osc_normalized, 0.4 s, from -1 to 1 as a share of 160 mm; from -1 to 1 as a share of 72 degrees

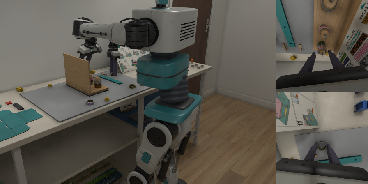R 567 -286 823, 0 0 -100, -89 46 0, 41. L 627 -36 909, 42 2 -91, -4 100 0, 56. Base. Camera -456 1039 1359, 49 -79 -38, -85 -53 2

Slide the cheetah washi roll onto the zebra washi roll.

[-0.006, 0.069, 0.108, 0.000, 0.000, 0.017, 0.43, -0.337, -0.129, 0.217, -0.001, 0.003, -0.145, 0.13, 0.000, 0.000, 0.000]
